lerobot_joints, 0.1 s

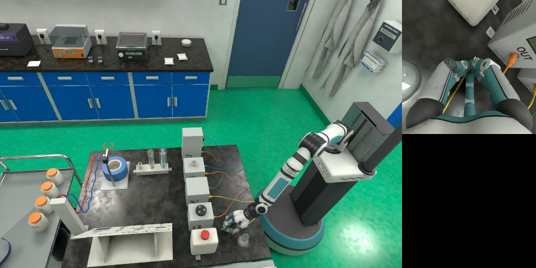R joints -31 66 84 59 -17 68, 718 316 17, 65 9 -75, -10 -98 -20, 8, tips 0 -11 146, 11 -4 146, 7 9 146, -6 12 143, -11 -5 144. Torso joints 727. Base. Camera 1031 849 1330, -14 -69 -71, -99 12 8
{"j1.pos": -30.7, "j2.pos": 66.5, "j3.pos": 83.8, "j4.pos": 58.7, "j5.pos": -17.4, "j6.pos": 67.8, "grip.pos": 5, "thumb_x.pos": 0.0, "thumb_y.pos": -11.2, "thumb_z.pos": 146.0, "index_x.pos": 10.6, "index_y.pos": -3.6, "index_z.pos": 146.1, "middle_x.pos": 6.8, "middle_y.pos": 9.0, "middle_z.pos": 146.2, "ring_x.pos": -6.1, "ring_y.pos": 11.8, "ring_z.pos": 143.4, "little_x.pos": -10.5, "little_y.pos": -5.1, "little_z.pos": 144.3, "t1.pos": 727.1, "forward.pos": 0.0, "left.pos": 0.0, "turn_left.pos": 0.0}

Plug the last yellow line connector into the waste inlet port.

{"j1.pos": -30.6, "j2.pos": 65.1, "j3.pos": 84.6, "j4.pos": 60.0, "j5.pos": -17.1, "j6.pos": 66.4, "grip.pos": 0, "thumb_x.pos": 0.0, "thumb_y.pos": -7.6, "thumb_z.pos": 144.2, "index_x.pos": 5.1, "index_y.pos": -1.6, "index_z.pos": 143.2, "middle_x.pos": 3.2, "middle_y.pos": 4.4, "middle_z.pos": 143.3, "ring_x.pos": -8.0, "ring_y.pos": 10.1, "ring_z.pos": 143.5, "little_x.pos": -8.6, "little_y.pos": -3.0, "little_z.pos": 143.3, "t1.pos": 726.9, "forward.pos": 0.1, "left.pos": 0.0, "turn_left.pos": 0.0}
